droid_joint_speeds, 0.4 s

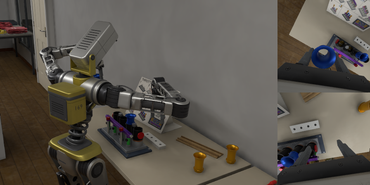R joints 79 65 -75 125 -92 96 79, 355 -247 220, 1 0 -100, -33 -94 -1, 86. L joints 121 65 -97 120 -77 95 54, 383 260 351, 18 -1 -98, -2 -100 0, 65. Torso joints 468. Base. Camera -974 -1186 931, 73 59 -33, 64 -77 2

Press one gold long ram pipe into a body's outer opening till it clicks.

[-0.17, 0.62, 0.04, -0.24, -0.02, -0.19, -0.20, 0.22, 0.00, 0.00, 0.00, 0.00, 0.00, 0.00, 0.00, 0.49, 0.000, 0.000, 0.000, 0.000]
